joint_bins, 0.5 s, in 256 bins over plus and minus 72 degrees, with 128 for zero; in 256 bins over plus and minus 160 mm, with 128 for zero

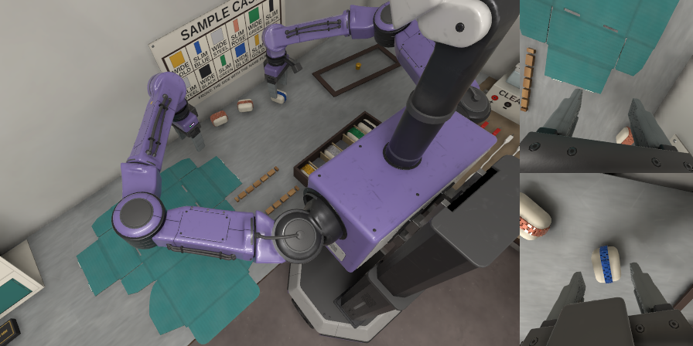R joints 105 19 62 68 -41 -90 45, 606 -120 65, -1 0 -100, 40 -92 0, 66. L joints 108 54 78 95 -43 -112 1, 530 270 153, 0 0 -100, 97 24 0, 66. Torso joints 655. Base. Camera -68 362 846, 46 -23 -86, -58 -81 -10

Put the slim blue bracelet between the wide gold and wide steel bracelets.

126 128 126 128 126 132 128 180 128 128 128 128 128 128 128 180 128 128 128 128
